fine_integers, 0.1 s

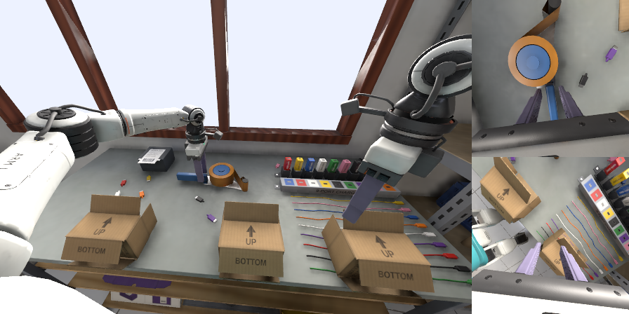R 451 -110 208, 0 0 -100, 88 -47 0, 50. L 556 374 45, 0 0 -100, -94 -35 0, 45. Base. Head 24 34. Camera 151 36 484, 75 34 -57, 41 -91 0
45052,-10963,20831,26938,16124,28,5027,55558,37443,4488,25767,-17965,-24,4495,0,0,0,4228,6010

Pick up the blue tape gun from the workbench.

45047,-10969,20835,26938,16124,28,5027,55547,37431,2427,25770,-17969,3,4495,-19,2,3,4225,6010
